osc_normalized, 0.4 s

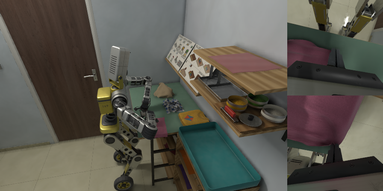R 223 -197 803, -23 0 -97, 43 -90 -10, 2. L 219 -7 799, -26 -1 -97, 0 100 -1, 2. Base. Camera 93 -1208 1826, 11 84 -53, 99 -16 -5

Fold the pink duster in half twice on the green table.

[-0.017, 0.088, -0.007, -0.004, 0.014, -0.020, 1.00, -0.015, 0.103, -0.003, 0.000, 0.000, 0.000, 0.93, 0.000, 0.000, 0.000]
